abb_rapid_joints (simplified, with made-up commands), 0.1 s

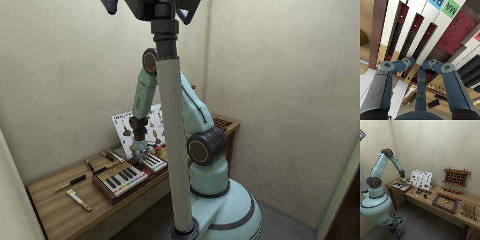R joints -1 28 121 -5 19 -84, 411 -3 58, 6 -3 -100, 2 100 -3, 13, tips 0 -21 146, 8 8 144, -8 8 144. Torso joints 283. Base. Camera -316 488 649, 61 -70 -37, -75 -66 1
MoveAbsJ [-0.6,28.1,121.5,-5.1,19.4,-83.8], v10, fine, tool0;
g_MoveTo 13.3;
Set_thumb [0.0,-20.8,146.4];
Set_index [8.2,8.4,143.7];
Set_middle [-7.6,8.5,144.3];
Set_torso [282.8];
Set_base [0.0,0.0,0.0];

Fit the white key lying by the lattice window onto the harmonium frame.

MoveAbsJ [-0.6,27.8,121.5,-5.0,19.7,-83.9], v20, fine, tool0;
g_MoveTo 48.2;
Set_thumb [0.0,-36.7,145.9];
Set_index [26.2,16.1,145.8];
Set_middle [-26.6,16.2,145.9];
Set_base [0.1,0.0,0.0];
